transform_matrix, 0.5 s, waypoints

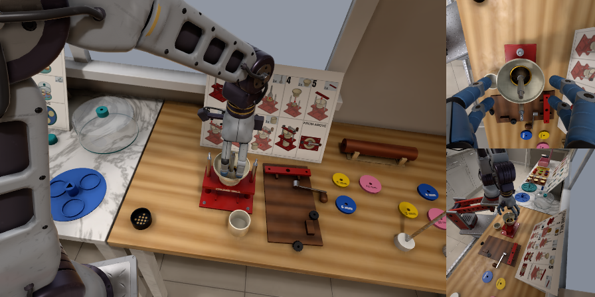R 536 -398 189, 0 0 -100, 94 -34 0, 89, tips 18 -52 147, 18 52 147, -18 54 147, -18 -53 147. Base. Camera 126 -239 708, 63 -20 -75, -23 -97 7
matrix: 0.340 0.940 -0.002 0.536 0.940 -0.340 -0.003 -0.398 -0.004 -0.001 -1.000 0.189; gripper: 0.089; thumb: 0.018 -0.052 0.147; index: 0.018 0.052 0.147; middle: -0.018 0.054 0.147; ring: -0.018 -0.053 0.147
base: 0.000 0.000 0.000

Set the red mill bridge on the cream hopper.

matrix: 0.320 0.948 -0.001 0.517 0.948 -0.320 -0.003 -0.484 -0.004 0.000 -1.000 0.197; gripper: 0.057; thumb: 0.018 -0.040 0.147; index: 0.018 0.031 0.147; middle: -0.018 0.033 0.147; ring: -0.018 -0.031 0.147
